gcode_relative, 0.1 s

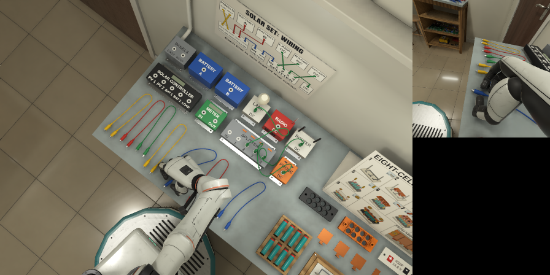R 387 222 -1, -37 5 -93, 14 99 0, 9, tips 24 45 154, 25 89 157, 9 62 105, -14 57 93, -30 56 85. Base. Camera 441 90 1404, 12 11 -99, 72 -70 1

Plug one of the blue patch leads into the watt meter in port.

G91 G1 X0.0 Y0.0 Z0.0 A0.0 B0.0 C0.0 S9.6
